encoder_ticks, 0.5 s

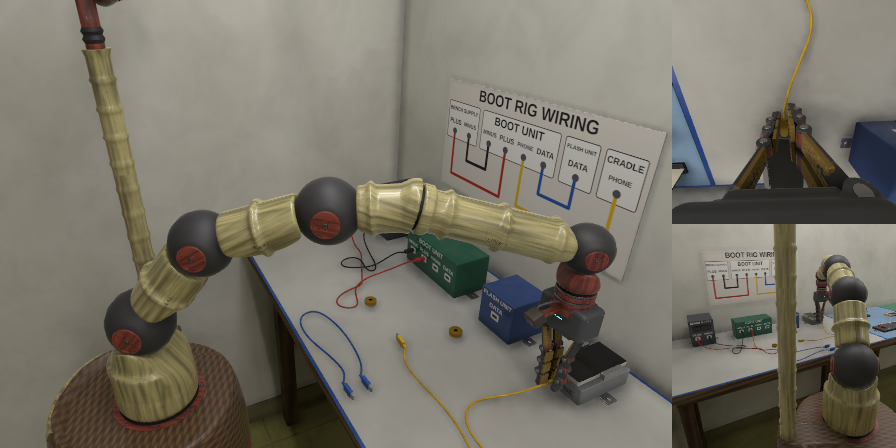R joints 4 40 23 41 0 77 -29, 801 -57 869, 0 1 -100, -42 91 1, 10. Torso joints 35. Base. Camera 414 -717 1529, -1 89 -45, 100 1 -2
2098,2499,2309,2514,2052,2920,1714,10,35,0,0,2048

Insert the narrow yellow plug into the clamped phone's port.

2101,2481,2322,2525,2067,2883,1711,0,35,0,0,2048
